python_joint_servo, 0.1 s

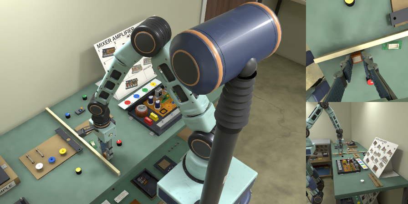R joints -9 32 13 122 -15 27 -54, 409 139 884, 0 0 -100, 100 -3 0, 25. Torso joints 398. Base. Camera -273 573 1904, 51 -53 -68, -72 -70 1
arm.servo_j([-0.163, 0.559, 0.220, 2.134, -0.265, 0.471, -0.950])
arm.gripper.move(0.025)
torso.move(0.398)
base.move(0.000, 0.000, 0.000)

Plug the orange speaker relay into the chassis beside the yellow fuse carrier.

arm.servo_j([-0.125, 0.478, 0.257, 2.136, -0.231, 0.551, -0.978])
arm.gripper.move(0.000)
